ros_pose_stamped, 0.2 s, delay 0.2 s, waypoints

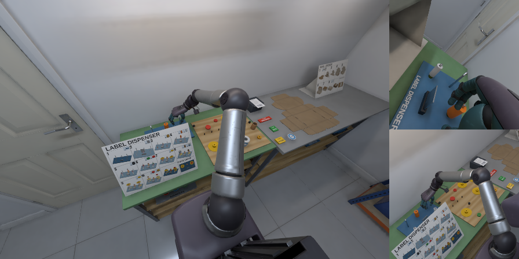R 641 1 131, 6 16 -99, 14 98 16, 32, tips 15 23 124, 23 70 125, 6 70 125, -10 40 66, -21 39 60. Base. Camera 16 123 763, 62 -25 -75, -37 -93 0
pose: {position: {x: 0.6412, y: 0.0005, z: 0.1312}, orientation: {x: 0.073, y: 0.994, z: 0.081, w: 0.026}}
gripper: {position: 0.0324}
thumb: {thumb_x: 0.0152, thumb_y: 0.0229, thumb_z: 0.1245}
index: {index_x: 0.0233, index_y: 0.0702, index_z: 0.1250}
middle: {middle_x: 0.0061, middle_y: 0.0704, middle_z: 0.1250}
ring: {ring_x: -0.0099, ring_y: 0.0400, ring_z: 0.0657}
little: {little_x: -0.0214, little_y: 0.0391, little_z: 0.0596}
base: {forward: 0.0000, left: 0.0000, turn_left: 0.000}

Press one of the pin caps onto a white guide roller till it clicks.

pose: {position: {x: 0.6478, y: -0.0344, z: 0.1282}, orientation: {x: 0.236, y: 0.970, z: 0.061, w: 0.019}}
gripper: {position: 0.0325}
thumb: {thumb_x: 0.0154, thumb_y: 0.0230, thumb_z: 0.1245}
index: {index_x: 0.0233, index_y: 0.0703, index_z: 0.1249}
middle: {middle_x: 0.0060, middle_y: 0.0705, middle_z: 0.1250}
ring: {ring_x: -0.0100, ring_y: 0.0401, ring_z: 0.0657}
little: {little_x: -0.0209, little_y: 0.0390, little_z: 0.0591}
base: {forward: 0.0006, left: 0.0002, turn_left: 0.000}
